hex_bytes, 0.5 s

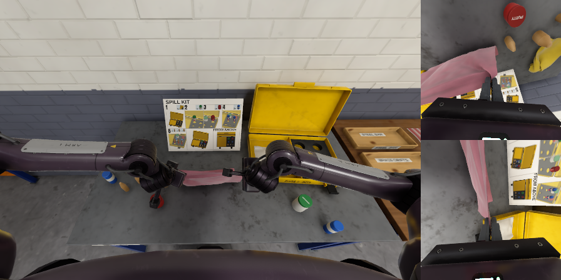R 132 585 297, -4 86 50, 2 -50 87, 2. L -139 585 297, 3 86 50, -93 -16 33, 3. Base. Head 0 52. Camera 797, 0 78 62, 100 0 0

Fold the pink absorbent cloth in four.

7F74BA8418DA7B57D0FF4B066C483C8208DB816F44800800800800800
